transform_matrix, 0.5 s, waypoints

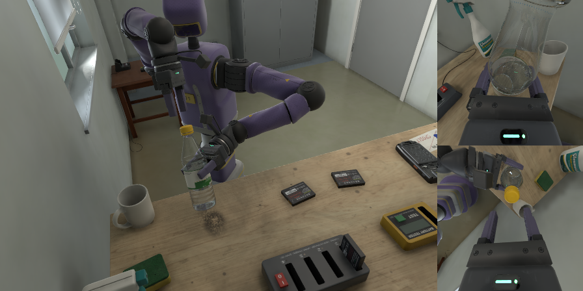R 353 148 290, 28 28 -92, 93 17 33, 46. L 407 204 150, 98 -20 -8, -22 -91 -34, 58. Camera 828 558 648, -66 -43 -61, -48 87 -10
right matrix: -0.246 0.928 0.279 0.353 0.946 0.168 0.276 0.148 0.209 0.332 -0.920 0.290; gripper: 0.046
left matrix: 0.008 -0.216 0.976 0.407 -0.355 -0.913 -0.199 0.204 0.935 -0.345 -0.084 0.150; gripper: 0.058

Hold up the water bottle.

right matrix: -0.247 0.927 0.281 0.354 0.945 0.166 0.281 0.151 0.214 0.335 -0.918 0.289
left matrix: 0.006 -0.218 0.976 0.407 -0.357 -0.912 -0.202 0.195 0.934 -0.347 -0.084 0.150; gripper: 0.048
